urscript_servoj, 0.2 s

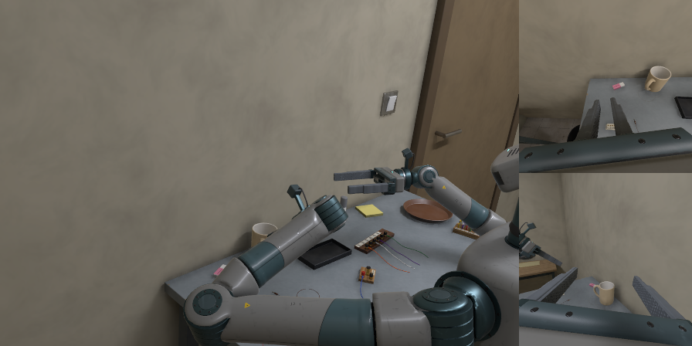R joints 39 52 -22 114 -79 40 -18, 655 -193 252, 53 84 -7, 83 -54 -14, 128. L joints 75 41 -58 139 -133 116 84, 592 211 192, 73 9 -67, 15 -99 3, 24. Torso joints 584. Camera -280 1054 913, 67 -63 -39, -67 -74 7
servoj([0.6843, 0.9046, -0.3801, 1.9921, -1.3813, 0.6998, -0.3138]) # right
rq_move(0) # right
servoj([1.3174, 0.7074, -1.0066, 2.4284, -2.3168, 2.0222, 1.4587]) # left
rq_move(206) # left
set_torso([0.584])

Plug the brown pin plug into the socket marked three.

servoj([0.6798, 0.9038, -0.3790, 1.9910, -1.3787, 0.6993, -0.3198]) # right
servoj([1.4996, 0.6357, -1.3218, 2.4153, -2.3207, 2.0239, 1.7311]) # left
set_torso([0.586])
